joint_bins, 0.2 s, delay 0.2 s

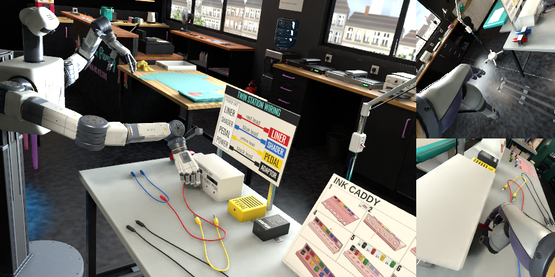R joints 80 19 -89 64 47 -82 111, 733 -158 20, 16 17 -97, 54 -84 -5, 0, tips 18 35 106, 19 56 108, 7 45 63, -10 43 56, -22 42 51. L joints 97 98 -40 135 107 -101 41, 300 360 322, 0 0 -100, -100 0 0, 96, tips 15 12 123, 21 -106 124, 4 -106 125, -13 -107 122, -28 -104 102. Torso joints 682. Base. Camera 805 -1512 726, -2 94 -35, 99 6 11

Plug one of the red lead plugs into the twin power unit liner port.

128 128 128 128 128 128 128 0 128 128 128 128 128 128 128 128 128 128 128 128 128 128 128 128 128 128 128 128 128 128 255 128 128 128 128 128 128 128 128 128 128 128 128 128 128 128 128 128 128 128
